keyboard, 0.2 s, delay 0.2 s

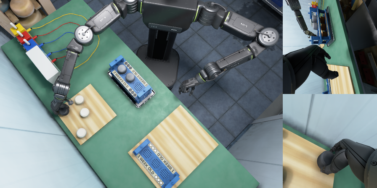R -458 1086 199, 10 98 -15, -83 0 -56, 32, tips 13 6 105, 13 66 105, 5 36 58, -8 34 53, -17 33 47. L 264 1024 291, -10 77 -63, 98 -1 -17, 30, tips 12 -10 105, 13 -68 105, 5 -36 63, -8 -34 55, -18 -33 50. Base. Camera 1123, 1 96 27, 100 -1 0

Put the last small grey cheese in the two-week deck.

R> d4 r15 w1 x15 middle 0 1 -1 little 0 1 -1
